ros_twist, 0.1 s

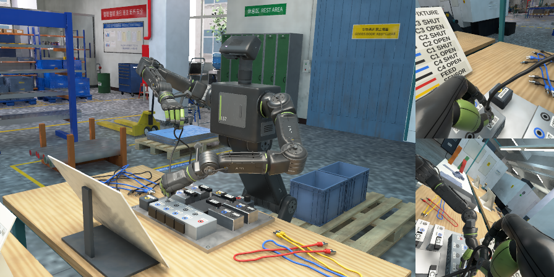R 434 34 313, 14 39 -91, 35 84 42, 0, tips 18 36 106, 19 52 108, 6 45 63, -10 43 56, -22 41 51. L 524 80 97, -21 -52 -83, -86 50 -9, 1, tips 16 -36 124, 16 -60 125, 7 -45 63, -10 -43 56, -22 -42 51. Base. Camera 1358 1113 612, -69 -69 -23, -71 70 3

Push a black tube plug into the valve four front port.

right_twist: {linear: {x: 0.000, y: 0.000, z: 0.000}, angular: {x: 0.00, y: 0.00, z: 0.00}}
right_gripper: {position: 0.000}
right_thumb: {thumb_x: 0.000, thumb_y: 0.000, thumb_z: 0.000}
right_index: {index_x: 0.000, index_y: 0.000, index_z: 0.000}
right_middle: {middle_x: 0.000, middle_y: 0.000, middle_z: 0.000}
right_ring: {ring_x: 0.000, ring_y: 0.000, ring_z: 0.000}
right_little: {little_x: 0.000, little_y: 0.000, little_z: 0.000}
left_twist: {linear: {x: -0.010, y: 0.005, z: 0.004}, angular: {x: 0.00, y: 0.00, z: 0.00}}
left_gripper: {position: 0.000}
left_thumb: {thumb_x: 0.000, thumb_y: 0.000, thumb_z: 0.000}
left_index: {index_x: 0.000, index_y: 0.000, index_z: 0.000}
left_middle: {middle_x: 0.000, middle_y: 0.000, middle_z: 0.000}
left_ring: {ring_x: 0.000, ring_y: 0.000, ring_z: 0.000}
left_little: {little_x: 0.000, little_y: 0.000, little_z: 0.000}
cmd_vel: {linear: {x: 0.000, y: 0.000}, angular: {z: 0.00}}
